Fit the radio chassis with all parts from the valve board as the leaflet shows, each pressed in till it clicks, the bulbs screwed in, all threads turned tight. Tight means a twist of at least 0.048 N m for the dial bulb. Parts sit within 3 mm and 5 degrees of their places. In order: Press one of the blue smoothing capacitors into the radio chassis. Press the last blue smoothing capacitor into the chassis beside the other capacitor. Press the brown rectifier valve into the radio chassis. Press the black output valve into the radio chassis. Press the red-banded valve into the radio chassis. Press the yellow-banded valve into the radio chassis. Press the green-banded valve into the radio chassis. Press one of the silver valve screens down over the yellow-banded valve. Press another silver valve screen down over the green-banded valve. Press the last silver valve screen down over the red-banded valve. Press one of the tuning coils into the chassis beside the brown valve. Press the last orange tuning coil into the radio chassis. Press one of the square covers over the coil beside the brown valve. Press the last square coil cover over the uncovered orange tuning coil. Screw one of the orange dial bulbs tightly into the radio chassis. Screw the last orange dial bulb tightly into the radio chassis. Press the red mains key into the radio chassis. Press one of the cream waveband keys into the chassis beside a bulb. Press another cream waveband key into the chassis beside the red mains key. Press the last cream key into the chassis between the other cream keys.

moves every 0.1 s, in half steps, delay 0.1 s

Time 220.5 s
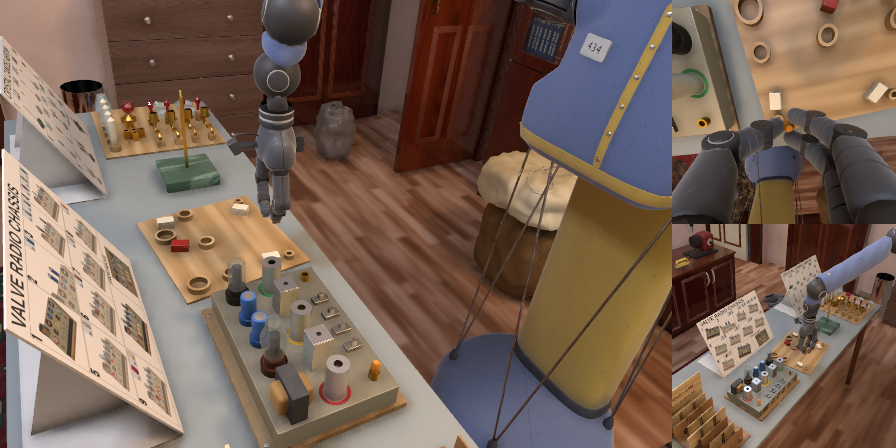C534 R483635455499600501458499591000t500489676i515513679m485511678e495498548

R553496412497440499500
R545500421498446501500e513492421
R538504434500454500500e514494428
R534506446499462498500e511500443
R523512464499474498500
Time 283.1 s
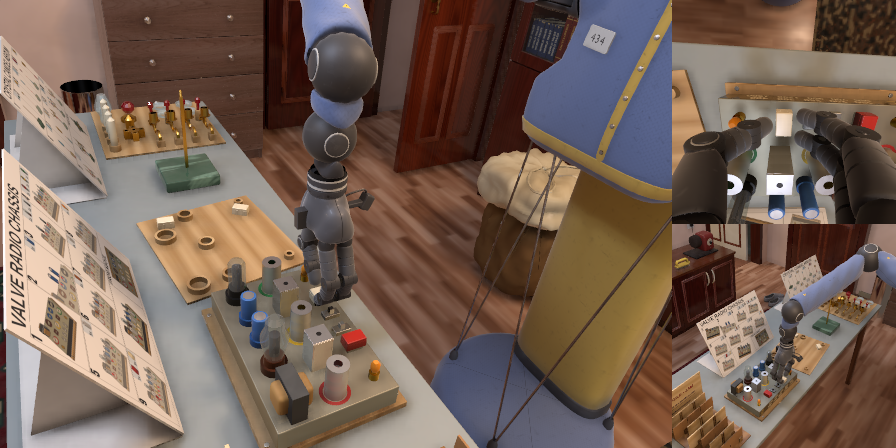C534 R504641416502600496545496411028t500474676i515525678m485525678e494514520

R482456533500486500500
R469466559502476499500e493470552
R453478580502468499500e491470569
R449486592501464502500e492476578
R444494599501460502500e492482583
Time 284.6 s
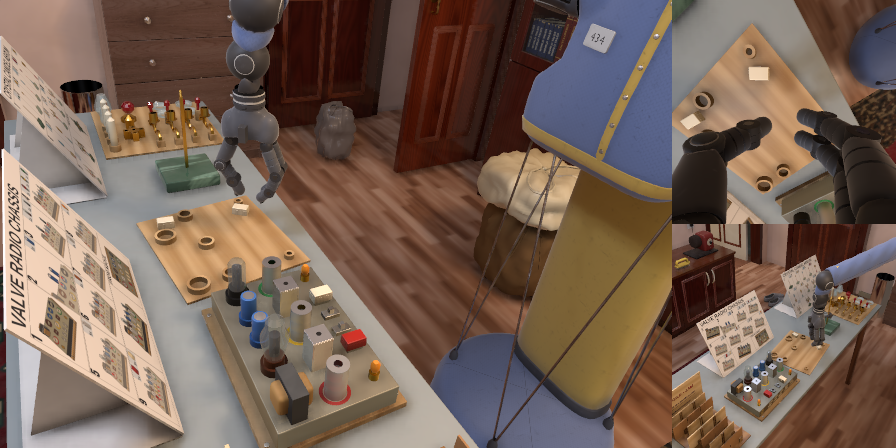C534 R463638487501600499599499488029t500473676i515525678m485525678e495505581

R472526551501478502500e501544541
R481528536501484502500e498540529
R490526519501492502500
R498518508501496502500
hold
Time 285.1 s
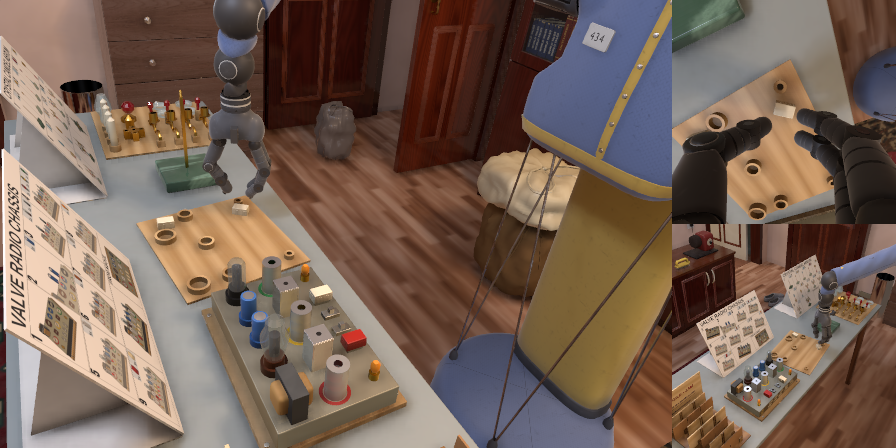C534 R457645498501600500600499504029t500473676i515525678m485525678e495512588

hold
hold
hold
R504512500t500494500i500506500m500507500
R506526499501502502500
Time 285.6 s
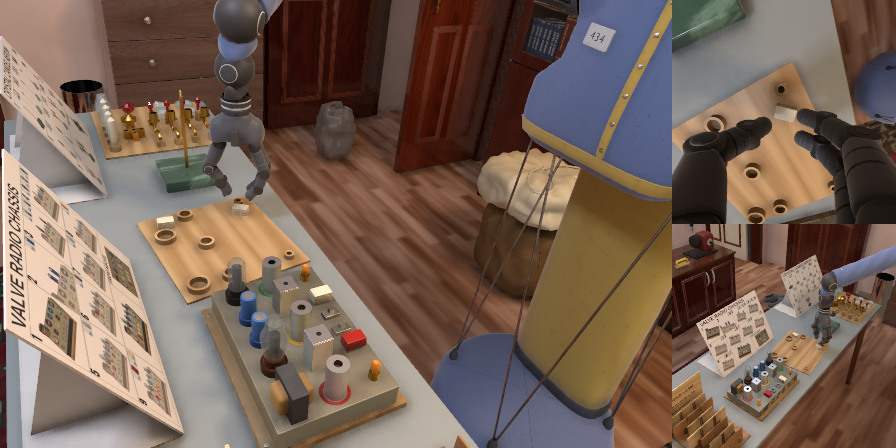C534 R457647498500600500600500504029t500473676i515525678m485525678e495513588

R506532499
R503530498
R502524499i500501500
R503518501
R503508501
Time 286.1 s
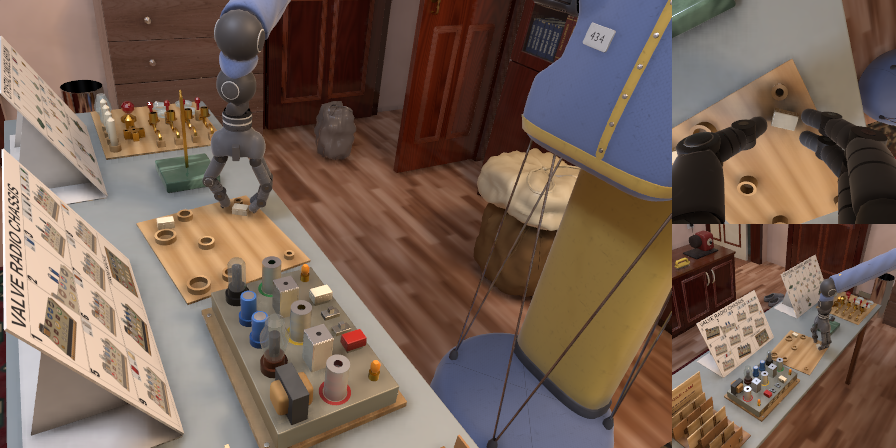C534 R457656498500600501600500504041t500467676i515531678m485531678e494518586

R503502498
R503500498
hold
hold
Rt500504500i500496500m500496500
Ri500495500
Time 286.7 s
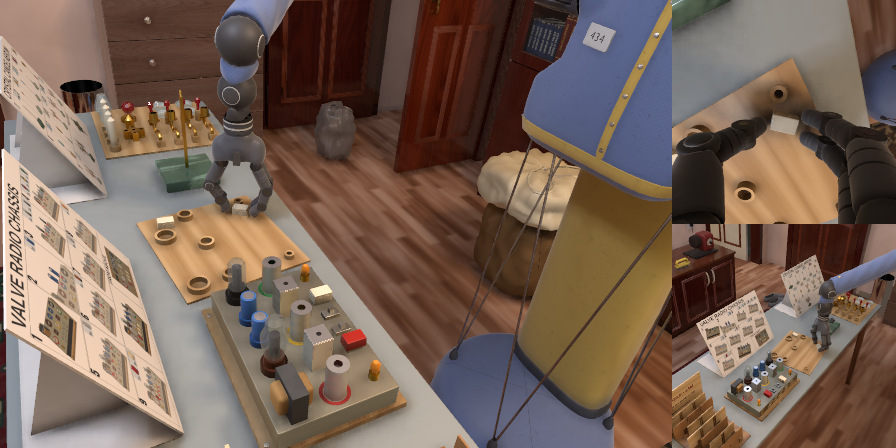C534 R457657498500600501600500504040t500468676i515530678m485531678e493518586

Rt500505500i500495500m500496500
Rt500504500i500495500m500496500
Rt500499500i500499500m500496500
Rt500499500m500496500
Rm500496500
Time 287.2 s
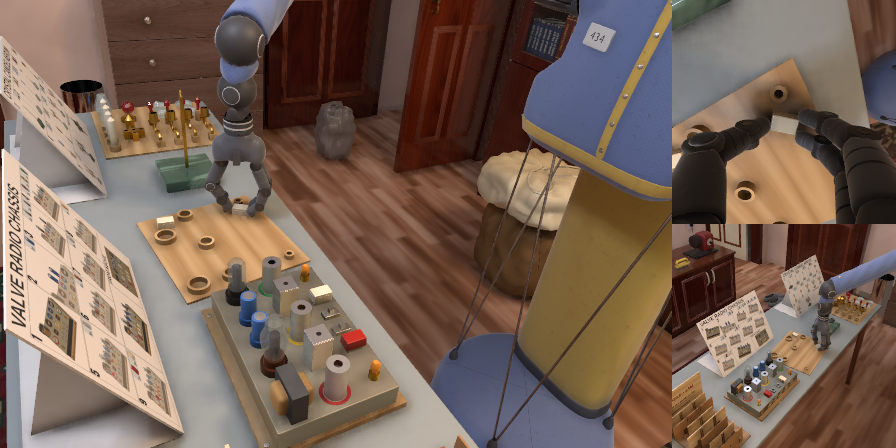C534 R458657498500600501600500504033t500470677i515527678m485525678e493518586

Rm500496500
Rm500496500
Rt500503499i500498499m500500499
Rt500506499i500495499m500498499
Rt500509497i500493498m500496498
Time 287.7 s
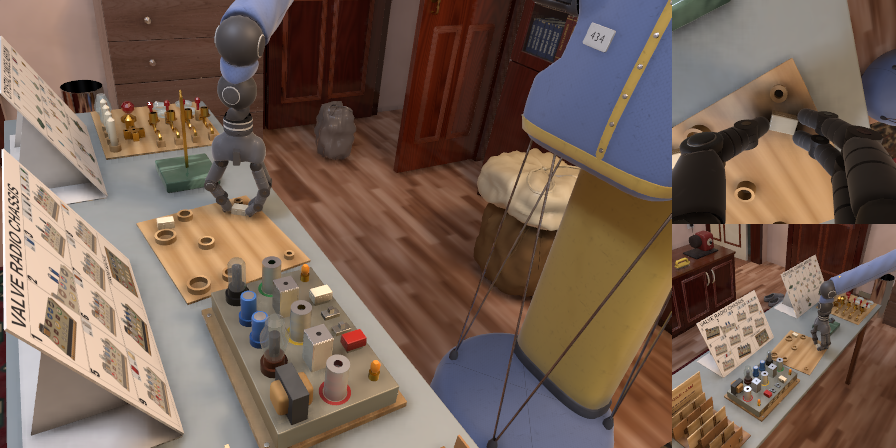C534 R457657498500600501600500504031t500471676i515526678m485523678e493518586

R502494499t500508498m500495499
R502484499t500505499i500495499m500496499
R503472498t500504499
R505456497e503478501
R510444490500498500500i500496499e503470498
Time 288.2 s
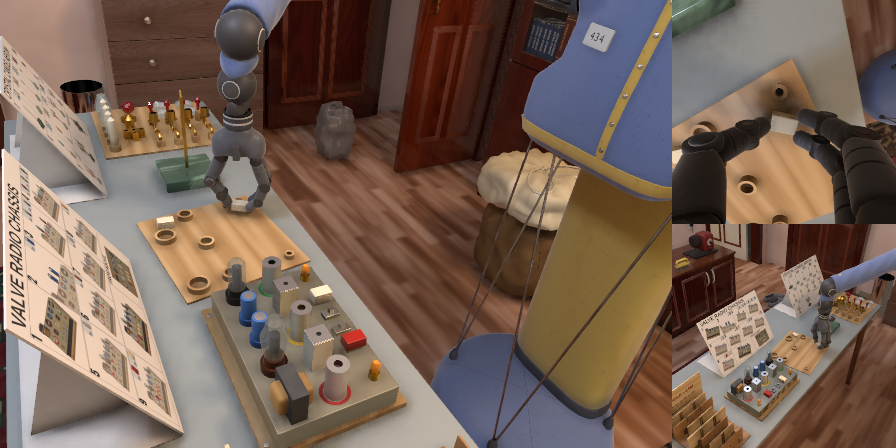C534 R458652498499600500600501504030t500472676i515525678m485523678e494515587

R521438467500494500500
R533440444502490499500
R547448420502486499500t500506499i500495499m500495499
R553458407500484500500t500505499i500496499m500496499e493478431
R557468403500482500500e494480421
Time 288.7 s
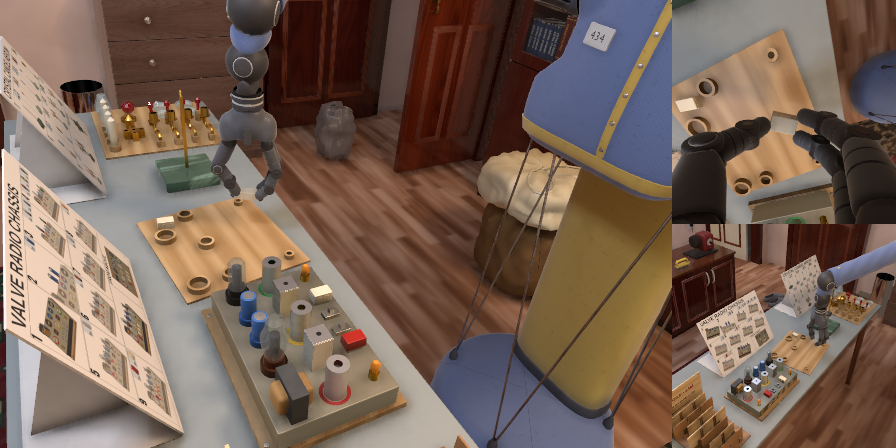C534 R467637481499600500599501514029t500472677i515525678m485522678e493507576

R559472402500482500500e494486416
R560476399499482498500e494490413
R560480399499482498500e498494411
R561486401500482500500e501498409
R560486399500482500500e504498406
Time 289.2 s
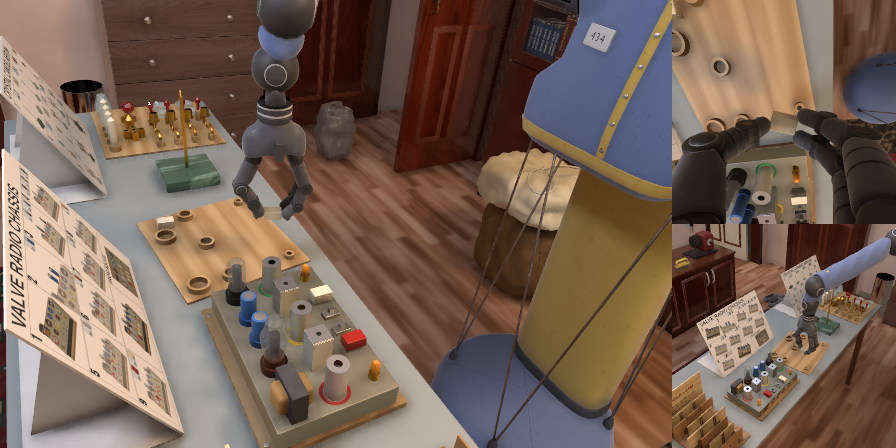C534 R481632456500600500596500530030t500472677i515525678m485522678e492503557

R560486399499482498500e507498404
R561490398499482498500e510502404
R561492398498482501500e514504404
R561494398498482501500e520504401
R558498400500482500500
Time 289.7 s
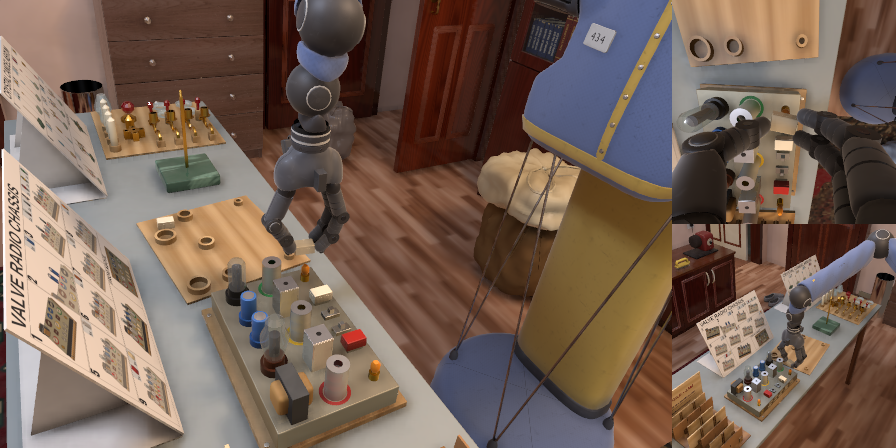C534 R498630424500600501588500547030t500472677i515525678m485522678e496501524

R560500399500482500500
R554506409498484501500
R548514419497486499500
R536524442497490499500e520520438
R526530460498494501500e514522453
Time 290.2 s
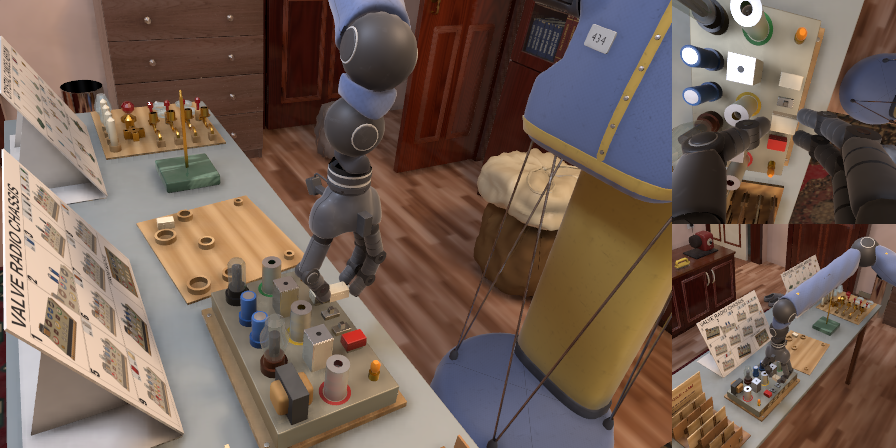C534 R511634401500600501580499560030t500472677i515525678m485522678e503505500

R513528479498496501500t500506498i500495499
R506524494t500505498i500496499
R503512501
R503502501
Rt500505499
